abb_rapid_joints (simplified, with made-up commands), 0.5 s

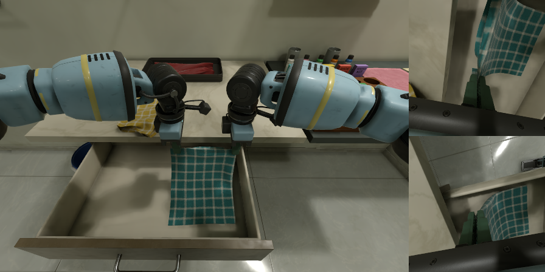R joints 123 22 -92 85 90 -88 -27, 568 -91 809, 0 -1 -100, -100 1 0, 4. L joints 131 19 -104 83 -81 80 -28, 571 81 809, 0 0 -100, -100 0 0, 3. Torso joints 300. Base. Head 0 45. Camera 228 0 1203, 71 0 -71, 0 -100 0
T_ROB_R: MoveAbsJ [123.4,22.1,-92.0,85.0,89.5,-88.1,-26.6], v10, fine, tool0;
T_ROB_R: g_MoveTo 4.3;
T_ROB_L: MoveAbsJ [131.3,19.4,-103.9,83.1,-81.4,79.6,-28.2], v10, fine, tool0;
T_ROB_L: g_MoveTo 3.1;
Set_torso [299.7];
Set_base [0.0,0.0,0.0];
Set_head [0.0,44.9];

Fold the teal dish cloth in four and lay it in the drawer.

T_ROB_R: MoveAbsJ [122.2,23.1,-93.9,88.4,88.4,-85.8,-24.1], v60, fine, tool0;
T_ROB_R: g_MoveTo 4.6;
T_ROB_L: MoveAbsJ [130.7,20.1,-106.3,86.5,-82.4,76.6,-25.6], v60, fine, tool0;
T_ROB_L: g_MoveTo 3.5;
Set_base [0.0,0.1,0.0];
